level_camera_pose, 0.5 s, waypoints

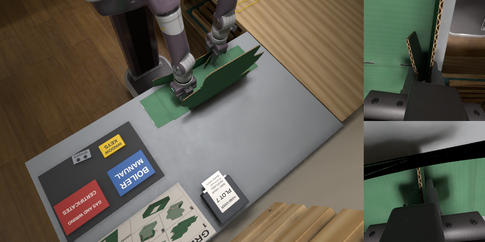R 29 770 386, 5 100 -7, -83 0 -55, 8. L 160 759 590, -3 100 2, -48 -3 87, 19. Base. Camera 1607, 3 94 34, 100 -3 0
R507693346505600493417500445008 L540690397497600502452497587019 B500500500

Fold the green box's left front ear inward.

R508695348506600493418501443005 L549690397500600501452499588069 B500500499
